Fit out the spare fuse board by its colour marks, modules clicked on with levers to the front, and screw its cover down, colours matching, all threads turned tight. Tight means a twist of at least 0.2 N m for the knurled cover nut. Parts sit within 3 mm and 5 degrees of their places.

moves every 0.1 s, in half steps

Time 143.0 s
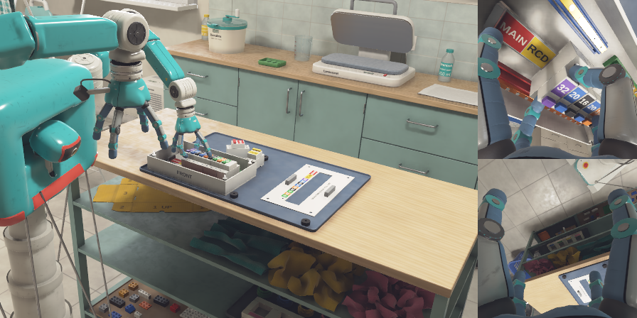C524 R455598490500600500526500596126t500427623i572500623m500572623r428500623e403546439 L473673649512599492557500582042t500527621i575500622m500472623r423500620e418579689

L500492500t500503500m500498500
L500474500
L498458499t500502500i501500499m500498500r499500500
L496454500t500501500
L497460501t500502501i509500496m500497500r491500496
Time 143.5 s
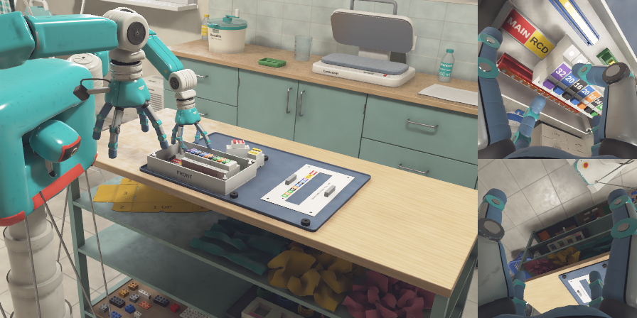C524 R455598490500600500526500596126t500427623i572500623m500572623r428500623e403546439 L473665649512599493557499582047t500530621i576500621m500470622r422500620e415578690

L500476500t500503501i513500493m500497500r488500493
L500490500t500503501i516500491m500497500r486500491
Li512500492r489500492
Lt500502501i508500494m500498501r492500494
Li504500496r496500497
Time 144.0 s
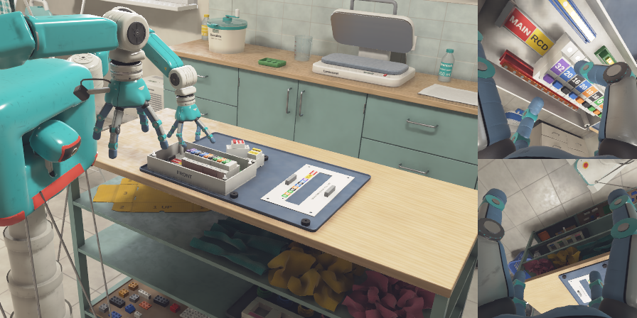C524 R455598490500600500526500596126t500427623i572500623m500572623r428500623e403546439 L473663649512599493557499582054t500534623i594500611m500466623r406500610e413577690

Li502500498r497500498
L500500500i503500497
Li503500497
hold
Li503500497
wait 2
Lt500497501i501500500m500501500r503500503
